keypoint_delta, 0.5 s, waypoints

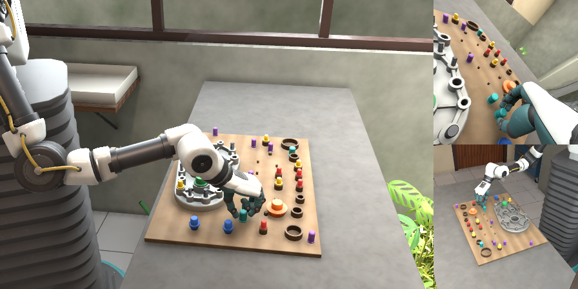R 65 646 795, 5 100 1, 94 -5 34, 19, tips 16 29 124, 24 63 126, 7 64 125, -10 40 66, -21 39 60. Base. Camera 687, 0 50 86, 100 0 0

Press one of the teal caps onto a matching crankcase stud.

R500502500519498506483500493t500503500i500495500m500492500r500500500l501500499 B500500500
